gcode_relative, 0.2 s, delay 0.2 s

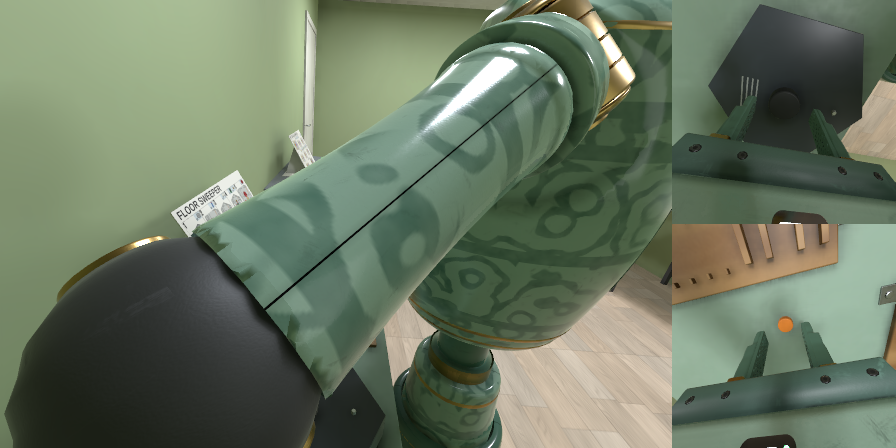R 462 -305 43, 0 0 -100, -35 94 0, 44. L 236 259 96, 0 0 -100, -94 -35 0, 69. Base. Camera 81 569 512, 33 -86 -38, -92 -38 6

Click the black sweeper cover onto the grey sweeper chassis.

T2 G91 G1 X-0.9 Y0.3 Z-1.2
